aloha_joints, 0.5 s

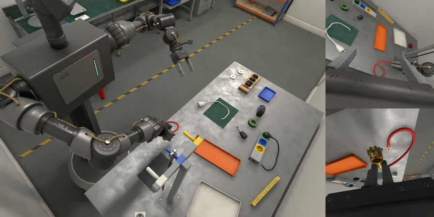R joints 79 -11 -110 75 -36 -12 90, 491 211 106, 16 54 -83, -98 18 -7, 12. L joints -43 65 68 142 -65 -8 -51, 394 460 339, 78 -22 -59, 1 -93 36, 110. Torso joints 820. Base. Camera 724 -302 1087, -30 51 -80, 80 60 8
[-0.743, 1.130, 1.180, 2.477, -1.140, -0.137, -0.896, 1.00, 1.378, -0.184, -1.915, 1.317, -0.631, -0.217, 1.573, 0.11, 0.820, 0.000, 0.000, 0.000]

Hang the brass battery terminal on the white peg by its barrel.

[-0.744, 1.134, 1.191, 2.479, -1.147, -0.131, -0.886, 1.00, 1.740, -0.133, -1.923, 1.622, -0.811, -0.211, 1.404, 0.00, 0.817, 0.000, 0.000, 0.000]
